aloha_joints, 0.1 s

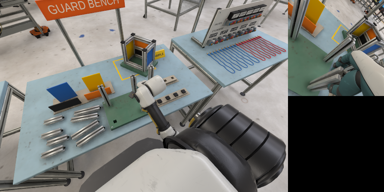R joints -4 6 129 -1 -89 11, 384 -267 197, 0 -1 -100, 99 -16 0, 24, tips 15 25 124, 24 64 125, 7 64 126, -10 43 56, -22 42 51. Torso joints 455. Base. Head -35 55. Camera 49 -45 766, 47 -33 -82, -57 -82 0
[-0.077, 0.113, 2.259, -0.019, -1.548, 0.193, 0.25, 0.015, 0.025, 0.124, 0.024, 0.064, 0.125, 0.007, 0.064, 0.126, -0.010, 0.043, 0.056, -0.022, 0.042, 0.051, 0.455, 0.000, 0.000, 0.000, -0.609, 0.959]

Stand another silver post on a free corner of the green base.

[-0.082, 0.110, 2.255, -0.022, -1.536, 0.187, 0.09, 0.016, 0.044, 0.119, 0.022, 0.056, 0.122, 0.006, 0.055, 0.122, -0.010, 0.043, 0.056, -0.021, 0.041, 0.051, 0.455, 0.000, 0.000, 0.000, -0.608, 0.959]
